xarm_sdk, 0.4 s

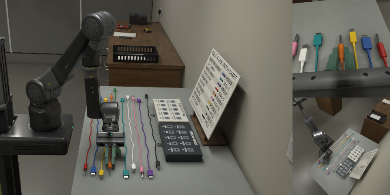R 362 -319 884, 1 -79 -62, -100 -1 0, 12. Base. Camera 369 -1478 1664, 9 91 -39, 100 -8 6
arm.set_servo_cartesian([361.7, -319.1, 883.9, 179.6, -51.9, -89.0])
arm.set_gripper_position(94)
base.move(0.0, 0.0, 0.0)

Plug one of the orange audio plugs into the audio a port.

arm.set_servo_cartesian([397.5, -307.4, 923.5, 179.9, -42.4, -89.7])
arm.set_gripper_position(0)
base.move(-0.1, 0.0, 0.0)
